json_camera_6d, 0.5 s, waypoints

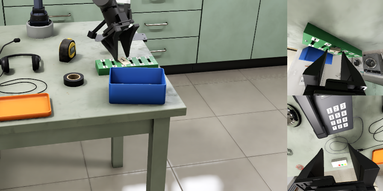R -610 -131 1262, -7 85 53, 98 -3 18, 75. L -74 -131 1461, 39 92 -5, 76 -29 58, 44. Camera 638, 4 -87 -48
{"right": {"position": [-0.610, -0.131, 1.262], "rotation": [-0.173, -0.530, 0.830, 0.982, -0.032, 0.184], "gripper": 0.075}, "left": {"position": [-0.074, -0.131, 1.461], "rotation": [-0.523, 0.264, 0.810, 0.760, -0.286, 0.584], "gripper": 0.044}}

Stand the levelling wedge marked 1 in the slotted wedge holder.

{"right": {"position": [-0.610, -0.131, 1.262], "rotation": [-0.173, -0.530, 0.830, 0.982, -0.032, 0.185], "gripper": 0.075}, "left": {"position": [-0.075, -0.128, 1.462], "rotation": [-0.522, 0.265, 0.811, 0.759, -0.289, 0.583], "gripper": 0.027}}
